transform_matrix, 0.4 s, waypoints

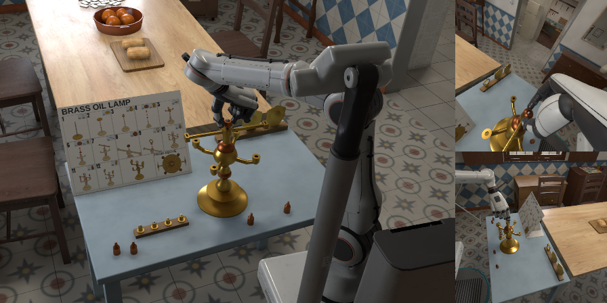R 551 179 1081, 18 6 -98, 27 -96 0, 12, tips 21 42 176, 22 88 178, 10 64 89, -14 60 80, -31 59 72. Camera -686 578 1975, 75 -24 -62, -27 -96 5
matrix: 0.945 0.273 0.183 0.551 0.267 -0.962 0.057 0.179 0.191 -0.005 -0.981 1.081; gripper: 0.012; thumb: 0.021 0.042 0.176; index: 0.022 0.088 0.178; middle: 0.010 0.064 0.089; ring: -0.014 0.060 0.080; little: -0.031 0.059 0.072

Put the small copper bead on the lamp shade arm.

matrix: 0.945 0.273 0.183 0.550 0.267 -0.962 0.057 0.179 0.192 -0.005 -0.981 1.071; gripper: 0.000; thumb: 0.024 0.055 0.173; index: 0.024 0.075 0.175; ring: -0.015 0.061 0.079; little: -0.030 0.059 0.073
